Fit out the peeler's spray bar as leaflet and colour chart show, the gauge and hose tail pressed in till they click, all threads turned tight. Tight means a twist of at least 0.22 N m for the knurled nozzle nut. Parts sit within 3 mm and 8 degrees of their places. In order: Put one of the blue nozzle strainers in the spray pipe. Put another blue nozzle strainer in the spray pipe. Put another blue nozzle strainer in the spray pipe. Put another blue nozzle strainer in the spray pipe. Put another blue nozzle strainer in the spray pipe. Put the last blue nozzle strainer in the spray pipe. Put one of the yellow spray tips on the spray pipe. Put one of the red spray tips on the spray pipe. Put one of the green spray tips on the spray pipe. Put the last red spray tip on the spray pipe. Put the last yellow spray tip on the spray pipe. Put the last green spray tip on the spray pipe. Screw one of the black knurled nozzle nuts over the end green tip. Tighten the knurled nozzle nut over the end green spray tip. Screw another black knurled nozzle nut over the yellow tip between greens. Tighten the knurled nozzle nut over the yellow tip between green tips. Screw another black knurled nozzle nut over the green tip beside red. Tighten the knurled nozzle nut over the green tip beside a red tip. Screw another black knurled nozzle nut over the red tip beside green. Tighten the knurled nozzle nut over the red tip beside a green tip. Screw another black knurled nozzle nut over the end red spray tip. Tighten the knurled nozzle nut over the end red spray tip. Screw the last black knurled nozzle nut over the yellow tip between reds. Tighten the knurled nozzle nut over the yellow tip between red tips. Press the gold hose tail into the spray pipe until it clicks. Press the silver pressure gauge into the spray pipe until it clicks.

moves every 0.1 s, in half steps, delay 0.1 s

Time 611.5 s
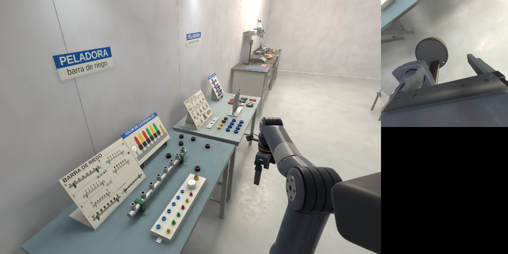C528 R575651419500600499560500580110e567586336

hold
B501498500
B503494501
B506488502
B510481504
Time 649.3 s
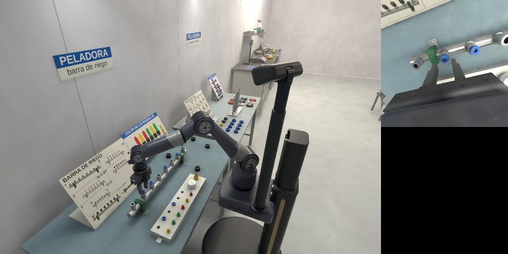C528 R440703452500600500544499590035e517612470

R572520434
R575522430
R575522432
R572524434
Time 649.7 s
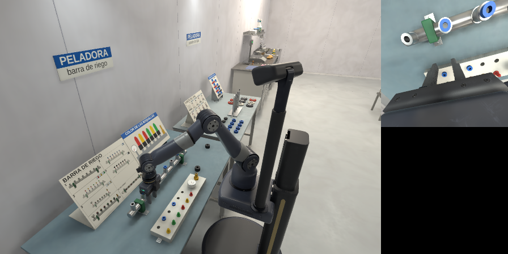C528 R455708438500600501544499590035e524607463

R559530447
R539542467498500500500
R520542484
R507528496
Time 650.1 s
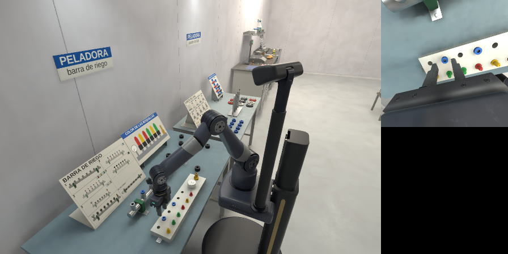C528 R465714428500600501544499590035e526607459

R502518500
R502510500
R502504500
hold
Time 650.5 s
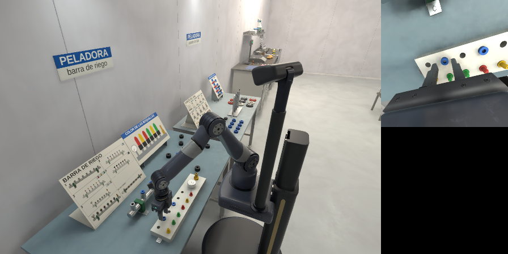C528 R466719427500600500544500590035e525609458

R500500502
hold
hold
hold
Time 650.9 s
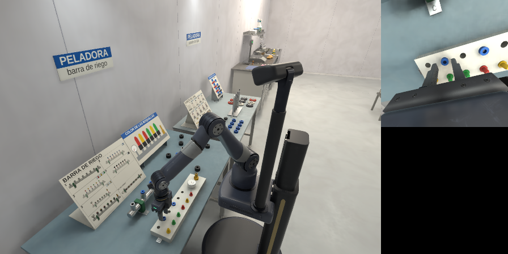C528 R466720427500600500544500590035e525609458

R501512502
R501524502
R501524502
R502512500
R504506501
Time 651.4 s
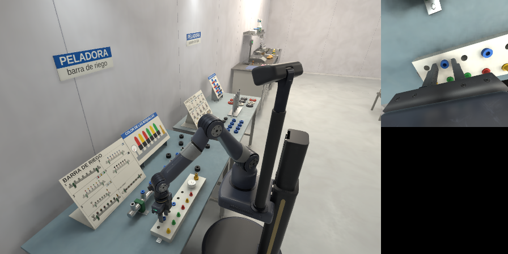C528 R466724427500600500544500590035e523611457

hold
hold
R501498502500500500480
hold
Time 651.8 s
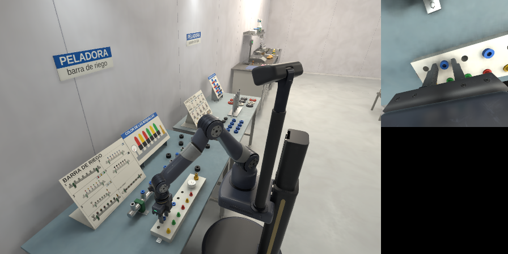C528 R466724427500600500544500590035e523611457

hold
hold
R500494500
R500476500
